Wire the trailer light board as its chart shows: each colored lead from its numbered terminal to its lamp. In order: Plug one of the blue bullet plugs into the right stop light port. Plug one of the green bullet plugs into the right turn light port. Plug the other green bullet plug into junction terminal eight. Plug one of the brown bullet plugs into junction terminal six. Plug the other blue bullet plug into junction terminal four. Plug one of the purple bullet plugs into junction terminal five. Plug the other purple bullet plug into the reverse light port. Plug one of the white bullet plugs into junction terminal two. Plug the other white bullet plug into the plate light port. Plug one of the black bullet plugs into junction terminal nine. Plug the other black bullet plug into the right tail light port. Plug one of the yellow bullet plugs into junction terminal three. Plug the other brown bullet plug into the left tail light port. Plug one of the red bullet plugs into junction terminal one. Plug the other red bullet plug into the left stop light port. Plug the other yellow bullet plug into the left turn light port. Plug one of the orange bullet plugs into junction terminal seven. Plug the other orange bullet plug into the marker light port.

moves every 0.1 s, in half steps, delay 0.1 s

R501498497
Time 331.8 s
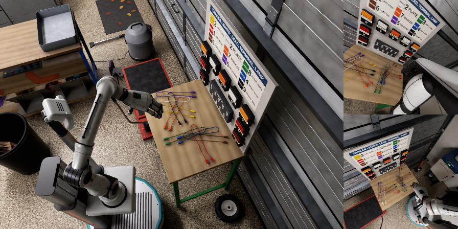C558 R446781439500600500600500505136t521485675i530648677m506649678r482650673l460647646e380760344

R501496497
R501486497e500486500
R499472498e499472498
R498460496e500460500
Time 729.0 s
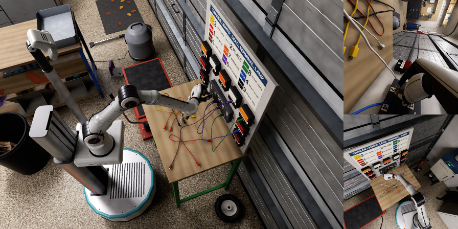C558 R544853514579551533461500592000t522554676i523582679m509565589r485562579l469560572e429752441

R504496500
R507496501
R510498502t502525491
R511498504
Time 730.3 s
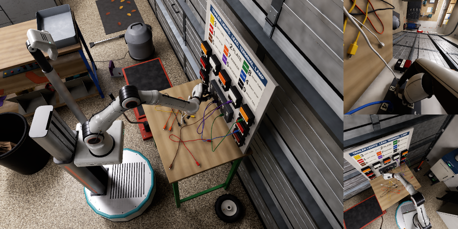C558 R546852515579551533461500592000t523554676i524582679m509565589r485562579l469560572e430753442

R491498495
Rt501518494i502479493
Rt501520493i502478492
Rt502523492i503475490
Rt503525491i504473489
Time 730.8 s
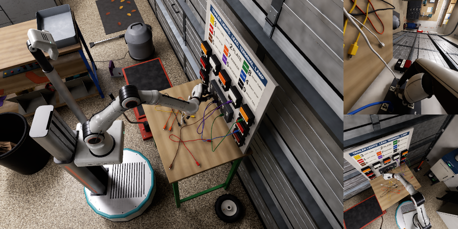C558 R546853515579551533462500592000t521554677i523582679m509565589r485562579l469560572e430753442

Rt502519493i503479492
R496496497t501507498i501493498
Rt500499500i500501500l500500501
Rt500499500i500502500l500500501
Rt500498500i500502500l501500500
R499496498t500498500i500502500l501500500
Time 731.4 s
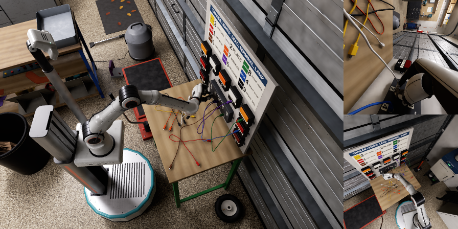C558 R545853515579551533462500592001t521552677i522584679m509565589r485562579l468559572e430753442

R494494496t500495500i499505500m500499502r500499502l501499501
R472486489t500494500i499505499m500498509r500500505l500500504
R451474481i499503499m500499506r500498506l501498506
R446454480m500499510r500497510l501497508
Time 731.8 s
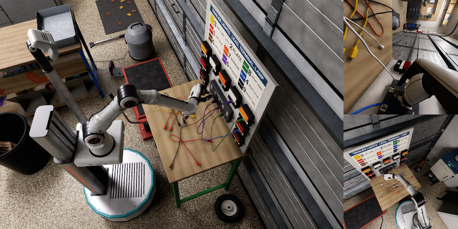C558 R542851514579551533462500592008t521546677i522589678m509563594r485561582l468559575e428751441

R451442481i500499500m499501506l501497506
R462440485r500500504l500500504
R472442489m499500503r500500503l501500502
R480450492i500499500m500500503l501500502
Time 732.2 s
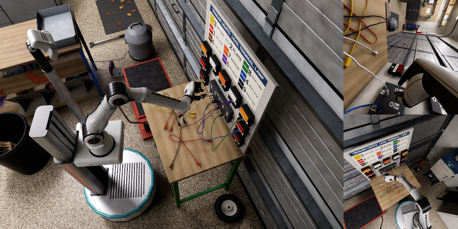C558 R532839510580551533462500592009t521545677i522589678m509563601r485559591l469556582e417741438

R486462494
R491478495m500500502r500499502l501499502
Rm500499502
hold
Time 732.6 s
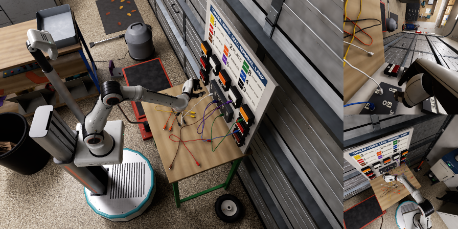C558 R530833509579551533462500592009t521545677i522588678m509563604r486558593l470555584e411737436

hold
hold
Rt500494502i499509502
Rt500476503i498528503
Rt500459502i498546501
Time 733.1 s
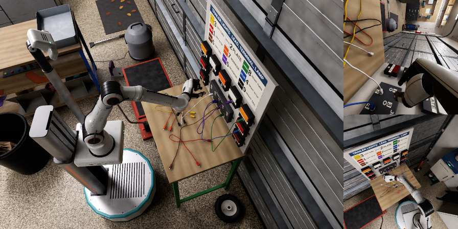C558 R530833509579551533462500592014t521542678i522592680m509562605r486557594l470555585e411737436

Rt501449497i500546497
Rt501461495i501533494
hold
hold
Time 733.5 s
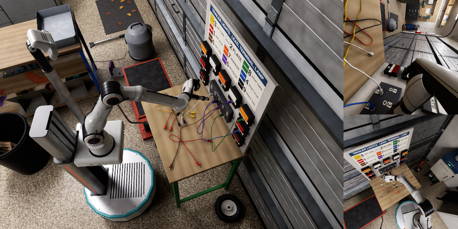C558 R530833509579551533462500592092t521488676i521642678m509562605r486557594l470555585e411737436

hold
hold
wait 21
R475496490500502504500t500508502i500501500
R454496482502506508500t500513502i500495500
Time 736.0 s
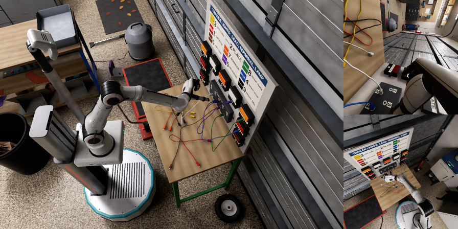C558 R530833509579551533462500592096t522485675i521643678m509562605r486557594l470555585e411737436

R438494477507512510500t500516501i500490500
R433496477512518516500t500512500i500489500
R437496479516524519500t500510500i500490500
R442496481517526521500t499511500i500489500
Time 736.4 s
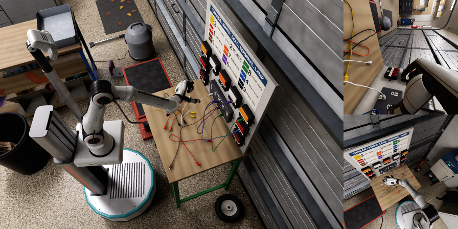C558 R516832504577557528472490596073t522502677i521632678m509562605r486557594l470555585e402731434

R445498482517526521500t500512500i500489500
R448496480519526520500t500510500i500490500
R448498480519526520500t500509500i500489498
R448496480518526518500t500509496i500489492
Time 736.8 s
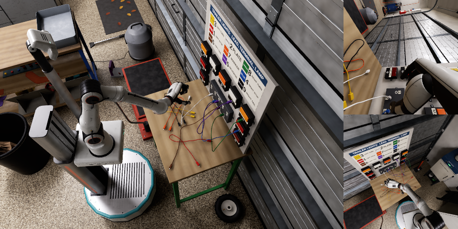C558 R505832500572565522495474596054t522515677i521618678m509562605r486557594l470555585e390727431

R447496483518526518500t500509489i501488484
R447498481519526520500t501510483i502489481
R445498482519526520500i502490486
R445498487520526519500t501504491i502490494
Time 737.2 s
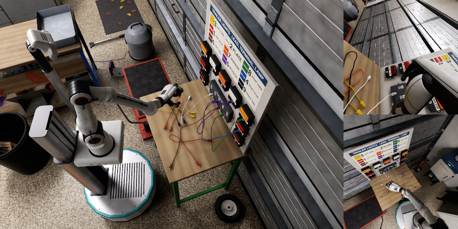C558 R493832496566573518519461590032t522528663i523601660m509562605r486557594l470555585e378724429

R443502501521524521500t501507494i500496499
R446508517519520522500t501511495i500495500
R463512538520518524500t500503499i500498499m500500499r500500499l500501499
R483512553521518525500t500497499i500498500m500500501r501500500l500501500
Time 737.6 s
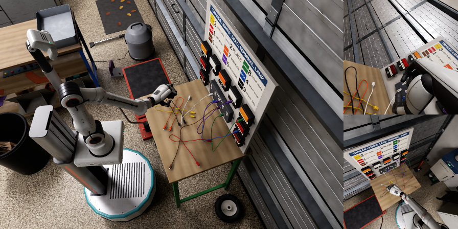C558 R480834498557580519541452578020t523537655i524594657m509562605r486557594l470555585e368723425

R501514562521518525500t500500499i500499500m500500501
R510514562521518525500i500498500m500500501
R515518559521520525500t501510497i501492497m500500497r499500497l501500497
R519520553520520524500t501504500i500499500m500501500r499500500l500499500
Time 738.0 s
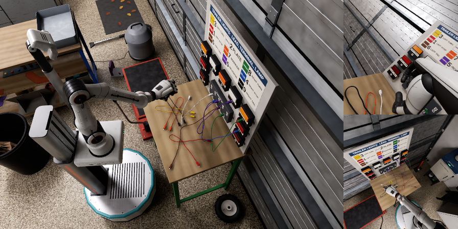C558 R480838512543587525561451563019t523537654i524593656m509562606r487557594l470556585e374724430

R523524547519522522500t501505499i501496499m500500499r499500499l500500499
R524528540518524523500t500499501i499504501m500500502r500500502l500500502
R525532533518524523500
R528536526517524521500i499503501
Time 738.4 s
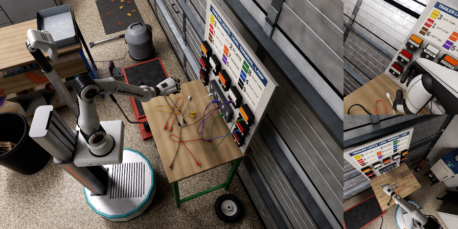C558 R484844523531590531579457544013t524542654i525591656m509562605r486557593l469556584e383726438

R530538521515524522500
R531540514515526522500
R531540509515528522500
R531540505514528520500
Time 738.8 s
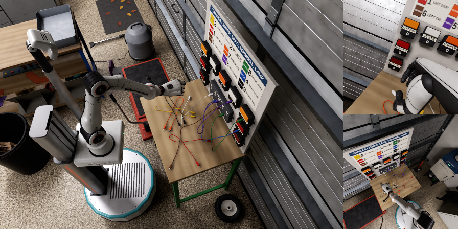C558 R490854528521591537592469523015t524541654i524593657m509562606r486557594l470556585e392730446

R530540503516528519500
R530542503516528519500
R530542503513528518500
R529542504513528518500
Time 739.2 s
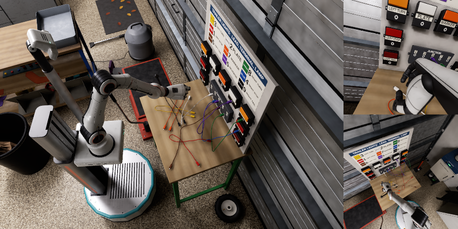C558 R496863530515589544599484500015t524541654i524593657m509562606r486557594l470556585e400735453

R529546504514526515500
R531550505511522514500
R534550506508518512500
R532546507505512506500
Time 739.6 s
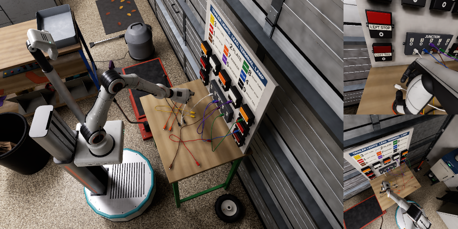C558 R502874533511586550598498482015t524541654i524593657m509562606r486557594l470556585e408742459

R525540506502508504500
R520532504
R510516502
hold
